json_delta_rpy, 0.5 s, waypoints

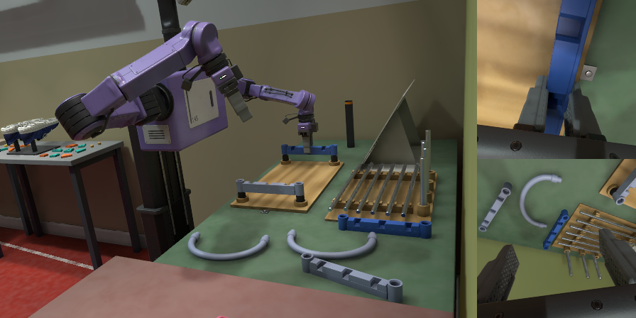R 425 -278 369, 32 23 -92, -56 83 1, 94. L 348 433 65, 0 0 -100, 0 100 0, 23. Base. Camera 909 -1213 543, -46 84 -27, 89 45 -12

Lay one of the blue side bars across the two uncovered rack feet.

{"right": {"position": {"x": 0.9, "y": 0.7, "z": -0.2}}, "left": {"position": {"x": 0.2, "y": 0.3, "z": -11.6}, "rotation": {"roll": 0.0, "pitch": -0.1, "yaw": 0.0}, "grip": 0.00}, "base": {"forward": -0.2, "left": 0.0, "turn_left": 0.0}}
